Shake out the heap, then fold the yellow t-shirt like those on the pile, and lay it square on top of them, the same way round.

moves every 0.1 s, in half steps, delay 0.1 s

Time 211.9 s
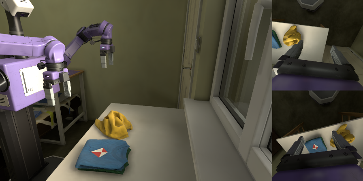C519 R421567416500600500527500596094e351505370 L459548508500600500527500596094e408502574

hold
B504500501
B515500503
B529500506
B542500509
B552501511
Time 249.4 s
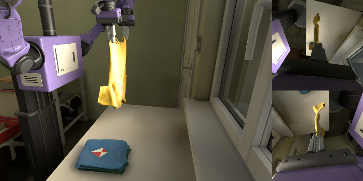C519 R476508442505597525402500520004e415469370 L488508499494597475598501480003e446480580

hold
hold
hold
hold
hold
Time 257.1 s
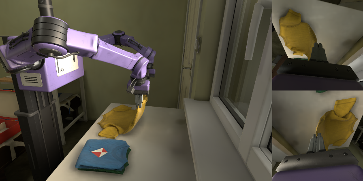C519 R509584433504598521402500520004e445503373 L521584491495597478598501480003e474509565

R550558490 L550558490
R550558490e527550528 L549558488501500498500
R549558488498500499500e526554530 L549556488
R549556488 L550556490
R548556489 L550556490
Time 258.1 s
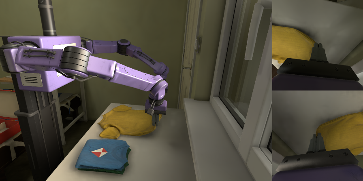C519 R529607429504598520402500520004e455524388 L541607486495598479598501480003e483524545

R551554489498502499500 L553554490
R545546492 L546546490
R535536493 L535538493
R519522495
R508512498 L508510498
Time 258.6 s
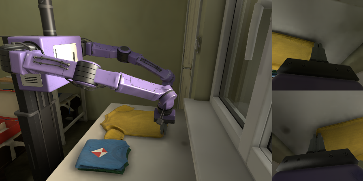C519 R538616427504598520402500520004e457537404 L550616485495598479598501479003e483534532

L503502499
hold
hold
hold
hold
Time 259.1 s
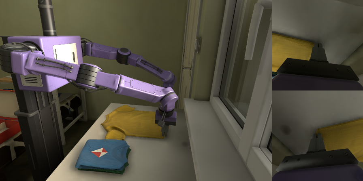C519 R539617427504598520402500521004e457538406 L551617484495598479598500480003e483535531

L500500500
R500500500500500500526 L500500500500500500527
hold
R500500500
hold
hold
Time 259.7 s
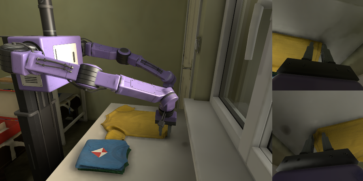C519 R539617427504598520402500520030e457538406 L551617484495598479598500480030e483535531

hold
R503476499500500500510 L503476499500500500514
R504454498 L503454499500498500500
R502436497499508502500 L502438501502490501500
R495434497499516502500 L495436501503480502500
R480440498498526503500 L484444507505470503500e499454548
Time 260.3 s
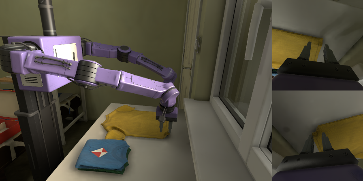C519 R539609427505598519403500524040e458531401 L551609484496598480599501484044e483529534

R465450496497534505500e487430425 L469454512505462503500
R448458494496538507500 L453462521505456503500
R431464494496540507500 L438468526505454503500
R418470493496542507500 L425472532507454504500
R406476493496542507500e465426430 L417478534506454506500
